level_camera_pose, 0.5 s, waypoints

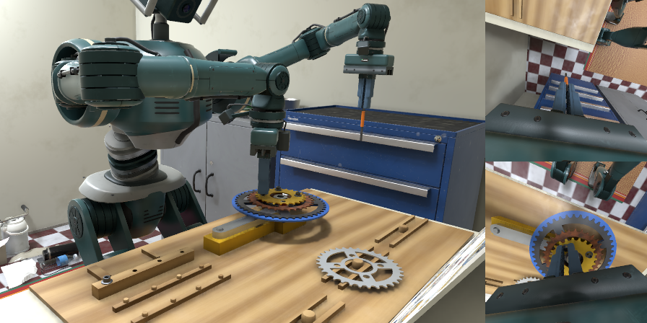R 50 235 783, 0 100 0, 16 0 99, 9. L 313 87 1051, 0 100 0, -76 0 65, 4. Base. Camera 321, 1 23 97, 100 -4 0
R513559446500600500516500599009 L578522513500600500424500565004 B500500500

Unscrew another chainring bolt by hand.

R513559446500600500451500587007 L578522513500600500424500565000
